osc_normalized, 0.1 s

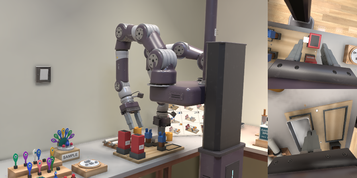R 289 -92 55, 1 1 -100, -100 -1 -1, 1. L 240 164 169, -49 0 -87, 0 100 0, 53. Base. Camera -815 1224 509, 71 -70 -10, -70 -71 2

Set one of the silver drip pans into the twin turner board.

[0.000, 0.000, 0.000, 0.000, 0.000, 0.000, 0.99, 0.000, 0.000, 0.000, 0.000, 0.000, 0.000, -0.12, 0.000, 0.000, 0.000]
